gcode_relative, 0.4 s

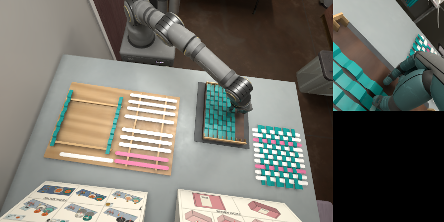R 445 475 47, -1 -13 -99, 5 99 -13, 13, tips 13 22 104, 12 58 105, 5 37 60. Base. Camera 708 170 690, -33 1 -94, -10 99 5

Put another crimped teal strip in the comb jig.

G91 G1 X8.9 Y-67.2 Z21.1 A1.0 B-2.0 C-16.2 S12.1
M100 (index) 0.3 -1.2 -0.2
M100 (middle) 0.1 0.0 1.2
